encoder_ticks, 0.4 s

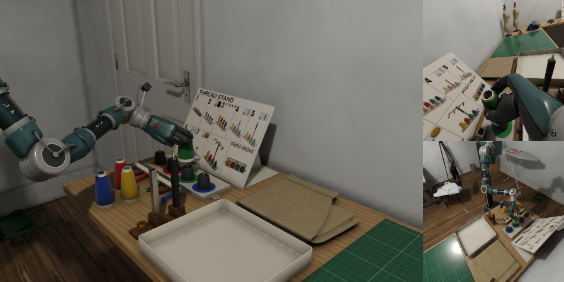R joints 8 29 1 94 -27 -77 133, 549 -500 957, 72 -32 -61, -40 -92 1, 37, tips 15 21 124, 24 71 125, 6 73 125, -10 42 56, -22 42 51. Torso joints 806. Base. Camera -473 -1095 1384, 84 41 -35, 43 -90 -2
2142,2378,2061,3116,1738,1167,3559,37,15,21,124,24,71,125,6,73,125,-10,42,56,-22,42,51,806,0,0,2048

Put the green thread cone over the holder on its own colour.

2151,2378,2055,3105,1737,1171,3563,22,17,43,118,23,61,123,5,61,121,-10,42,56,-21,42,51,805,0,0,2048
